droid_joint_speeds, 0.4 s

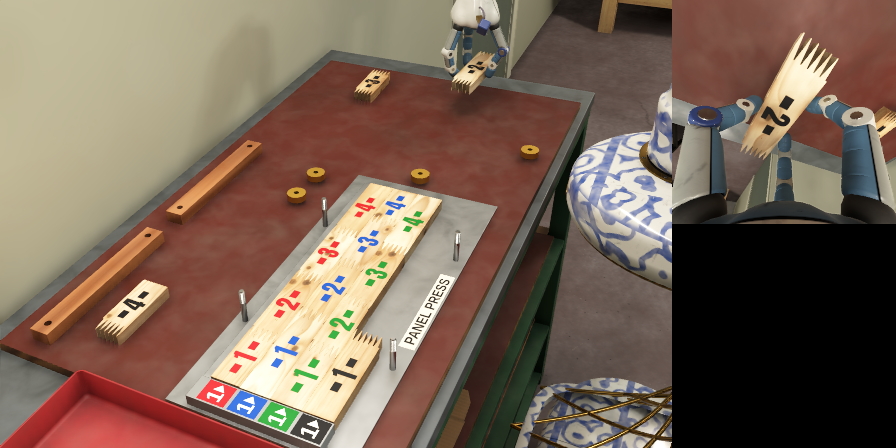R joints 64 45 50 98 -40 56 4, 484 -234 100, 0 0 -100, 100 -6 0, 54, tips 0 -36 147, 29 18 146, -29 18 146. Torso joints 563. Base. Camera 89 1117 722, 38 -72 -58, -90 -44 -3

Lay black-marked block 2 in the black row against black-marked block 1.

[-0.08, -0.14, 0.01, 0.25, 0.04, -0.13, 0.20, 0.73, 0.000, 0.000, 0.000, 0.000, 0.000, 0.000, 0.000, 0.000, 0.000, 0.000, 0.000, 0.000, 0.000]
